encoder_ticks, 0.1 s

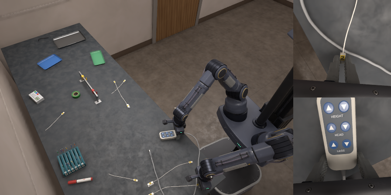R joints -17 44 -15 91 -13 48 29, 515 -165 22, 0 0 -100, -26 -97 0, 54. L joints -4 48 1 78 -25 59 4, 564 173 39, 0 0 -100, -27 -96 0, 9. Torso joints 502. Base. Camera 996 416 1239, -27 -59 -76, -91 41 0
1859,2549,1874,3086,1904,2594,2379,54,1997,2589,2065,2934,1766,2719,2091,9,502,0,0,2048

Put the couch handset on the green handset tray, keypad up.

1847,2546,1898,3105,1881,2589,2323,45,1996,2589,2064,2935,1766,2717,2092,6,502,0,0,2048
